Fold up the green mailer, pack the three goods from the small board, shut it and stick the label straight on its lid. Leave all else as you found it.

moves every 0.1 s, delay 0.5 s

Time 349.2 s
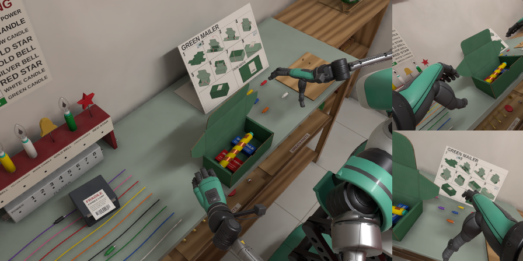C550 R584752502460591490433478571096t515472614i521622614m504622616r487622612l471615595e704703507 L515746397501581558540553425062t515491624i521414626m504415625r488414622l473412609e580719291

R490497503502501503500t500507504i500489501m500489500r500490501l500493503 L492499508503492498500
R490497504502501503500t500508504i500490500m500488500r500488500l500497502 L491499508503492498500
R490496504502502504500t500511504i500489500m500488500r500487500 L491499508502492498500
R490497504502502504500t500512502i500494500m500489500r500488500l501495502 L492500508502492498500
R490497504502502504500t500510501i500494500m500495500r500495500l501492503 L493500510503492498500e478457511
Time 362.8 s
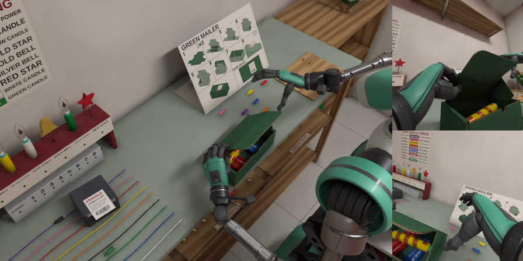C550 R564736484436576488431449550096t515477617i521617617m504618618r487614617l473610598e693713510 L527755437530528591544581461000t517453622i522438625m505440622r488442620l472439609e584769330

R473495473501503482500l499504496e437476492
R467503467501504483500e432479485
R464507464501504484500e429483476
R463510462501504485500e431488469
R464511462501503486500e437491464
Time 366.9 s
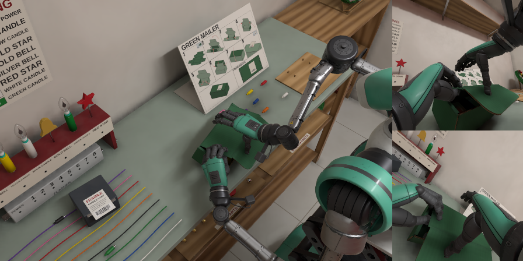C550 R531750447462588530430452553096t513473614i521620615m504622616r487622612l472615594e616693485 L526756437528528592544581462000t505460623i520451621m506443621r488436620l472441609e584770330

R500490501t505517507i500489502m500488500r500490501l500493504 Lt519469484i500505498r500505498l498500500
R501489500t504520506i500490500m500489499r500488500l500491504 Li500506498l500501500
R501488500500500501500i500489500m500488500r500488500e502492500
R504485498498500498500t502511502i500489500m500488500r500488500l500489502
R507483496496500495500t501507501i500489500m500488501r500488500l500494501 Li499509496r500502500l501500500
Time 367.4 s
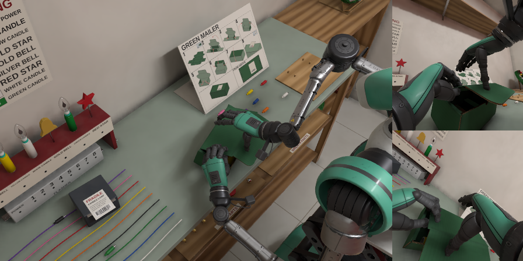C550 R531746447462587530431451553096t510475617i521606624m504605625r487607621l472602604e616692486 L527756437529528592544581462000t508460623i520448622m505442621r488438619l472441609e584770330

R511482494494500492500t501509500i500496500m500495500r500494500l500496500 Li499513494m500508496
R514482493492500490500t500511500i500496500m500496500r500495500l500496500 Lt510471485i499516493r500496504
R520484492490500487500t500510500i500496500r500496500
R525487491489499486500i500499500m500499500r500497500 Lt507472486i500517493r500498502
R529491491489498485500t500508499i500494499m500497499e511496510 Lr500502500
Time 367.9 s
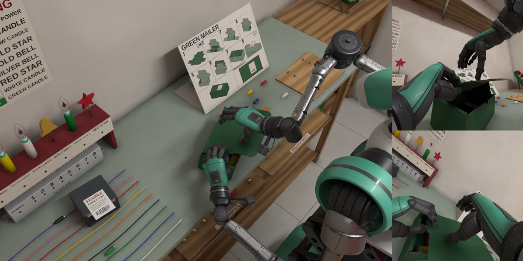C550 R532740447462588529430452554074t514497624i521587626m504586625r487589622l472589609e618689486 L527756437529528592544581461000t514458623i521444624m505443622r488442617l472442609e584769330

R531494491489498485500t500501500i500499500m500499500
R532496491489498485500t500501500
R529497492489498486500t500502500m500501500 Lt505472485m500508496r500502500
R518498495493499491500t500503500m500501500
hold
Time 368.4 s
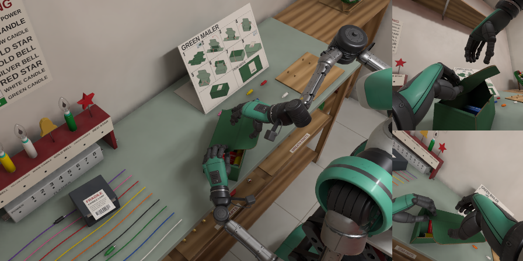C550 R541733443480597516423475559054t515510625i521579626m504579625r487579622l472581609e621686490 L527756437529528592544581461000t518457623i520442624m504443621r488439621l473442609e584769330

L500500501r500502500
hold
Ri500499500l500501500
R513505503501497501500t500505500i500495500m500495500r500495500l500496500 Lt504473485r500502500
R533512507502494504500
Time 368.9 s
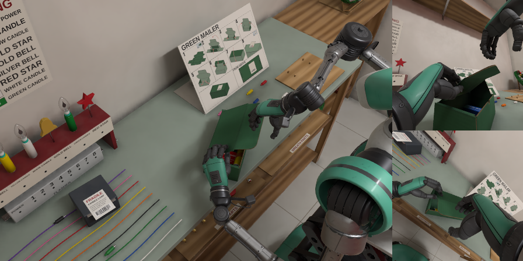C550 R556731438502600498419503559048t515515624i521578626m504578625r487579622l472581610e626687494 L527756437529528592544581461000t518457624i522442625m504443621r487442620l473442609e584769330

R540523517503491506500i500494500m500495500r500495500e538510529 L499498501499500497500e495497495
R530532526503489507500t500504500i500496500m500495500r500495500l500496500e543515529 L497496501497500493500t503473486r500502499
R511538531503489506500m500499500l500495500 L495494502496501490500
R496538532503489505500t501515497i500492498m500496499l500496500 L494494502496500489500
R486534530503491504500t500502500i500498500m500499500 L493494502497500489500
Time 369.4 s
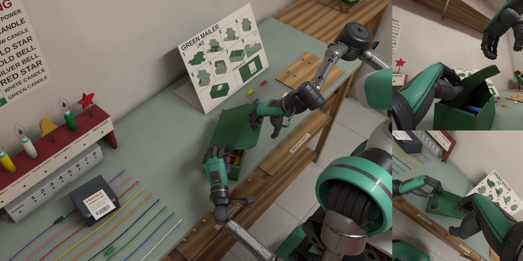C550 R557732438502600499418503558046t515516624i521577626m504578625r488579622l472581610e627688495 L527756437529528592544581461000t518457624i522442625m504444621r487444620l473442609e584769330

R480528526502493504500t501510498i500494499m500496500 L494494502497500489500
R475522521502495504500t499494502i500504501m500500501e504511502 L493494502496500488500t502473486r501502500
R473518519502496503500t500495501 L493495502496500488500
R473516517502496503500 L493495502496500489500
R473515517501496503500t500497500m500501500 L493495502496500489500
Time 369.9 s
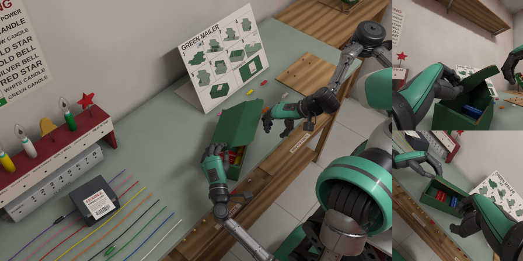C550 R567749452491600503409490540026t516528623i521567625m504571625r488571622l472573610e648698509 L525753437533528590555572458000t518457624i522442625m504444621r487445620l473442609e578766325

R479512513501497503500 L495496501497500492500
L497498501499500496500t501473486m501507496r500503499
R497501501500500501500
hold
hold
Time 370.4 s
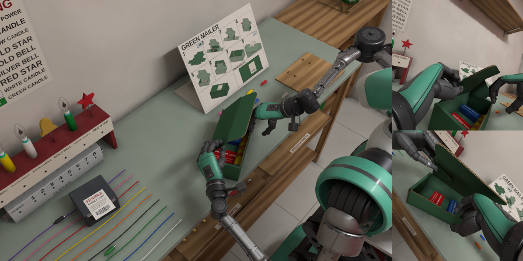C550 R556759461486599505407485532031t515524625i521570625m504570626r488571622l472573610e648703509 L522751438538526589567558454000t518457624i522442625m504444621r488446621l473442609e572761321

hold
R500500500500500499500t500501500i500499500m500499500r500499500
R499506500498500494500t500506500i500494500m500495500r500495500l500495500 Lt500473486
R498512501496500490500
R498516501497500490500i500494500m500494500r500495500l500495500e490498496
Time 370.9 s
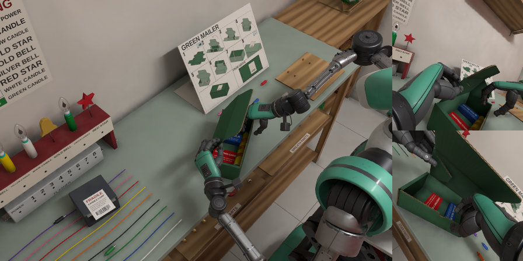C550 R550762465483598506406482530032t515523624i521570626m504570626r488571622l472573610e647705509 L521750439540525588571552453000t517457624i522442625m505444621r488446621l473442609e569759320

R499516501498500493500t500505500i500494500m500494500r500495500l500494500
R500515501i500494500m500494500r500495500l500494500
R501515500t500504500i500494500m500494500r500495500l501494500 Lt499473486r501503498
R500509500t500504500i500494500m500494500r500495500l501494500
Rt500505500i500494500m500494500r500495500l500494500
Rt500505500i500494500m500494500r500495500l500494500
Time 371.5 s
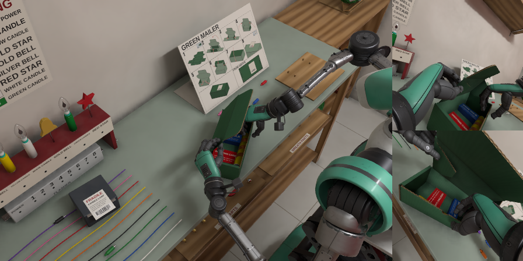C550 R550767465495600502405495530021t515529624i521564626m504564626r488565622l472568610e645705508 L521750439540525588571552453000t517457624i522442625m505444621r488446621l473442609e569759320

Rt500505500i500494500m500494500r500495500l500494500
Rt500505500r500495500
Rt500507498i500495498m500498499r500491500l500493499 Lt498473486m500506497
Rt502521491i499489495m500495496
Rt504533482i499484491m501492494r501493498
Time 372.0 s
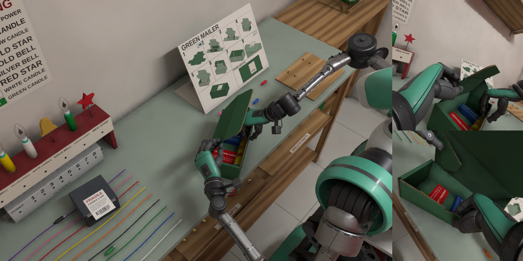C550 R550772465497600501405497530005t515535625i521555626m504555626r488558622l472558610e643707507 L521750439540525588571552453000t517457624i522442625m505444621r488446620l473442609e569759320

Rt505536480i499484491m501492495r501494497l501499500
Rt505538480i499482491m501492496r501493497l502499500
Rt505536481r501494497l502498499
Rr502493497
Rt504536481l500498499 L499499499499500498500
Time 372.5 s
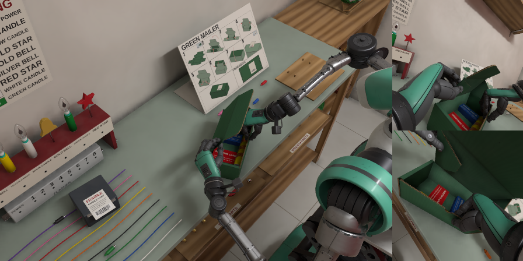C550 R550772465497600501405496530000t515537625i520549625m504551625r487550623l472550609e643707507 L521750439540525588571552453000t517457624i522442625m504444621r488446620l473442609e569759320

L497498500498500494500t498474486r500504498
R501500499500502500500 L494497501497501491500
R502500497500504500500 L492496502497503489500
R504500496500505500500 L490496504496505488500e474480496
R504500495500506500500 L489496505495506487500
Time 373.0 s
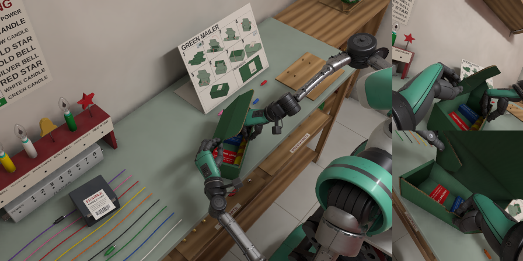C550 R550772465497600501405496529000t516538624i521550625m506550624r487550623l472550609e643707507 L521750439540525588571551453000t516457624i522442624m504444621r488446620l473442609e569758320

R505500494500507500500 L489496505494507486500
R505500492500508500500 L489497506494507486500
R506500492500509500500 L489498507494508487500
R506500492500509500500m499492497r501493496l502498499 L490498507494508488500
R506500492500509500500 L491498507494508489500
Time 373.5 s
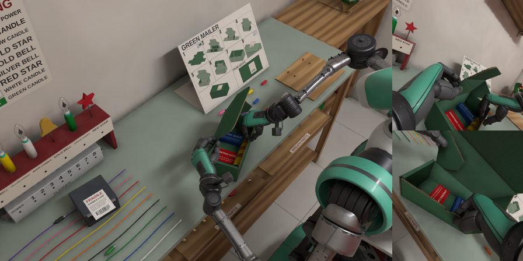C550 R551772464497600502406496534000t516538624i521550625m506550625r487550623l472550609e643707507 L518748440548523585576537447000t516458624i522443624m504444621r488446620l473442609e562753318

R506500491500509500500e490499495 L493499507494508491500
R505500491500509500500 L495500507496509494500t498473486i498515494r501505497
R505500492500509500500m501493496r502492496l501499500 L498500505498508498500
R505500493500509500500 L500500505499508500500
R504500494500508500500 L502500504500507500500
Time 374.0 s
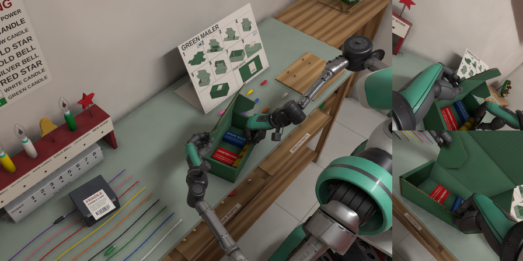C550 R554772460497600502411496546000t516538624i521550625m505550625r487550622l473550609e640708506 L513747443564518575574513434000t515458624i522443624m504444621r488445620l473442609e549744321

R504500494500507500500 L502500504500506500500
R503500495500506499500 L501501504500505500500
R502500496500504499500 L501501503499504500500m500505498r500504498
hold
hold
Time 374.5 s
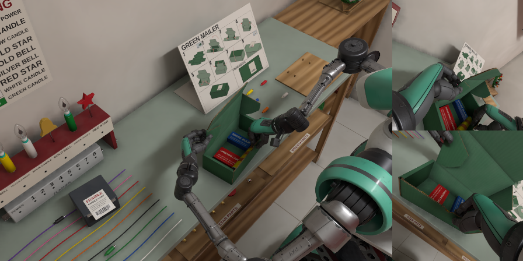C550 R556772455497600503419496559000t516538624i521550625m505550625r487550622l473550609e635709503 L512747446576516564564506423000t514458624i519443624m504444621r488446619l473442609e542743330

L499501500499500499500
L496501503497500496500
L492501507494500493500
Ri498482491m500493497r503491496l500498499 L490502509491500490500
L489503509491500490500
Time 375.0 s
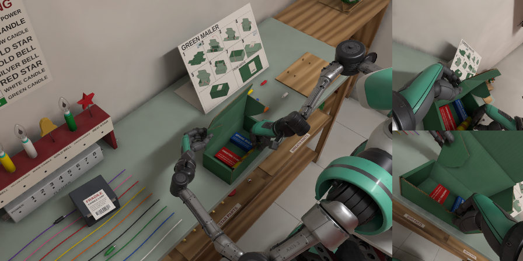C550 R557772454498600503422496563000t516538624i521550625m505550625r487550622l473550609e633710502 L513747447579516559559505420000t514458624i519443624m504444621r488445619l473442609e541744333

L489504509491500490500
Rr501492496 L491504508492500492500
L497502502498499499500
L505500495506499508500e504501490
L510498490511500513500
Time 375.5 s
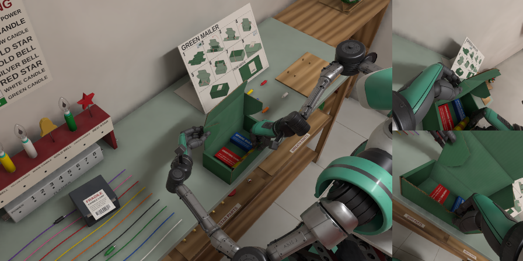C550 R557772454498600503422496563000t516538624i521550625m505550625r488549622l472549609e633710502 L510747450581512558559490420000t514458624i519443624m504444621r488445619l473442609e538742337

L510499490511500513500
L506500493507500508500
L502500497503500504500
hold
Li501516493
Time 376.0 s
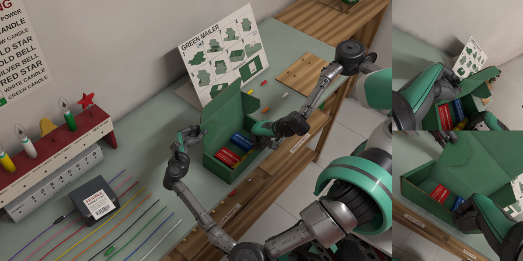C550 R557772454498600503422497563000t516538624i521550625m505550625r488549622l472549609e633710502 L509747451580513558560490420000t514458624i519443625m504444621r488446619l473442609e537741338

hold
Rt501519493i499491497m500497499r501496498l500499500
Rt501500500i500499500m500499500r500499500l501500500
Rt500499500i500501500m500501500r500501500l500501500
Rt500499500i500502500m500502500r500502500l499502500
